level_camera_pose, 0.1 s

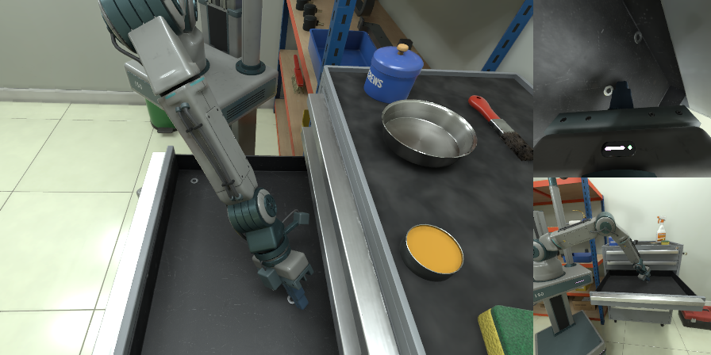R 106 616 225, 47 78 -42, 58 -63 -51, 0. Camera 634, 5 74 67, 100 -6 0
R526654306547578458558437449000

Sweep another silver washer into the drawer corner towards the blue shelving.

R526655306
